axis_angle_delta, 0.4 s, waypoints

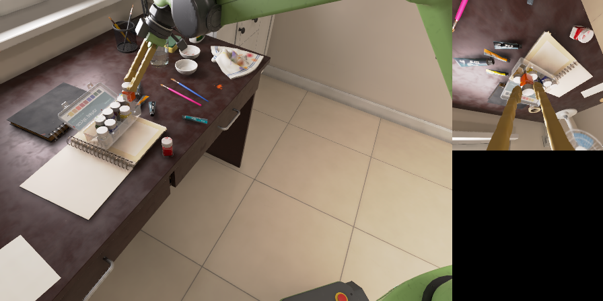R 811 535 141, -7 51 -86, -99 -12 0, 27. Camera 90 517 630, 63 -26 -74, -28 -95 9

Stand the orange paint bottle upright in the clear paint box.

position: 0.6 -0.1 -3.1; rotation: 0.39 -0.92 0.06 1.0; gripper: 1.8
